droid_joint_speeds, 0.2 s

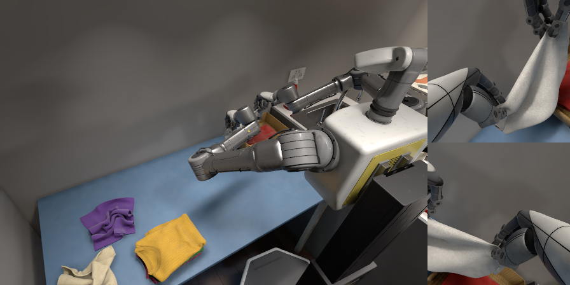R joints 75 48 -98 105 17 -50 97, 708 -76 282, 22 6 -97, 94 26 23, 0, tips 18 45 132, 25 62 135, 6 62 135, -11 56 131. L joints 40 36 -59 108 8 -75 70, 666 105 234, 18 -2 -98, -98 5 -18, 7, tips 17 -42 133, 25 -65 136, 7 -65 135, -11 -59 132. Torso joints 909. Base. Camera -290 688 1081, 68 -33 -66, -40 -92 5

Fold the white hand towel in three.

[0.09, -0.37, -0.04, 0.12, 0.06, -0.47, 0.21, 1.00, 0.000, 0.000, 0.000, 0.000, 0.000, 0.000, 0.000, 0.000, 0.000, 0.000, 0.000, 0.000, -0.30, 0.42, 0.13, 0.36, 0.03, 0.07, 0.00, 1.00, 0.000, 0.000, 0.000, 0.000, 0.000, 0.000, 0.000, 0.000, 0.000, 0.000, 0.000, 0.000, -0.011, 0.000, 0.000, 0.00]
